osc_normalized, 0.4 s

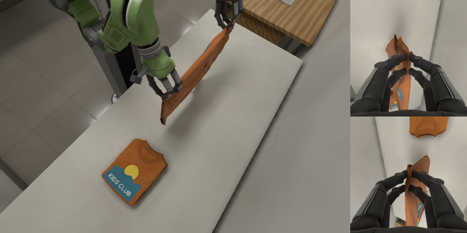R 455 -226 1154, 42 0 -91, -91 -1 -42, 1, tips 19 -6 148, 18 11 147, -18 4 147, -18 -12 147. L 454 165 1173, 41 0 -91, 91 1 41, 0, tips 19 6 148, 18 -9 148, -18 -10 148, -18 6 148. Base. Camera 604 -450 1622, -16 33 -93, 80 60 8

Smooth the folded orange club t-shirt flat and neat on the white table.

[0.015, -0.002, 0.078, 0.004, -0.030, 0.003, 1.00, 0.000, 0.000, 0.000, 0.000, 0.000, 0.000, 0.000, 0.000, 0.000, 0.000, 0.000, 0.000, 0.011, 0.015, 0.051, 0.006, -0.042, -0.004, 1.00, 0.000, 0.000, 0.000, 0.000, 0.000, 0.000, 0.000, 0.000, 0.000, 0.000, 0.000, 0.000, 0.000, 0.000, 0.000]
